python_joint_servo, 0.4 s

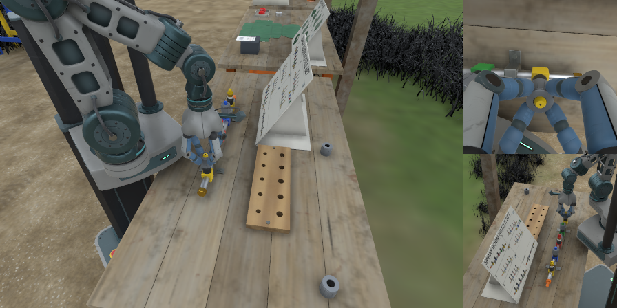R joints 7 -80 -16 148 0 48 161, 285 170 106, 0 0 -100, 3 -100 0, 27, tips 0 -23 156, 23 0 156, 0 23 156, -23 0 157. Torso joints 579. Base. Camera 776 -108 588, -61 46 -65, 61 79 -2
arm.servo_j([0.125, -1.391, -0.272, 2.579, 0.000, 0.838, 2.811])
arm.gripper.move(0.027)
arm.move_thumb(0.000, -0.023, 0.156)
arm.move_index(0.023, 0.000, 0.156)
arm.move_middle(0.000, 0.023, 0.156)
arm.move_ring(-0.023, 0.000, 0.157)
torso.move(0.579)
base.move(0.000, 0.000, 0.000)

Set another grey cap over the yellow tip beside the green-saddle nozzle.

arm.servo_j([0.126, -1.394, -0.276, 2.582, 0.004, 0.836, 2.809])
arm.gripper.move(0.035)
arm.move_thumb(0.000, -0.026, 0.156)
arm.move_index(0.026, 0.000, 0.157)
arm.move_middle(0.000, 0.026, 0.157)
arm.move_ring(-0.026, 0.000, 0.157)
